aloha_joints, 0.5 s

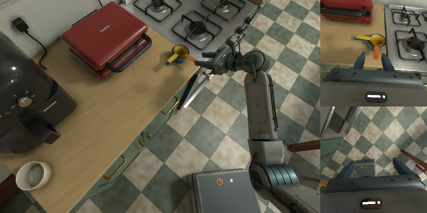R joints 48 0 68 0 -116 0, 725 -240 173, 0 0 -100, 0 -100 0, 110. L joints 25 -4 81 -43 -68 -132, 733 322 97, 56 57 -60, 71 -70 0, 46. Torso joints 916. Camera 325 568 636, 36 -9 -93, -9 -99 7
[0.433, -0.077, 1.420, -0.747, -1.190, -2.300, 0.42, 0.835, -0.001, 1.188, -0.002, -2.020, -0.001, 1.00, 0.916]

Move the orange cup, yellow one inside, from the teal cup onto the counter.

[0.460, -0.090, 1.367, -0.765, -1.175, -2.280, 0.42, 0.836, 0.000, 1.187, -0.001, -2.020, -0.001, 1.00, 0.916]
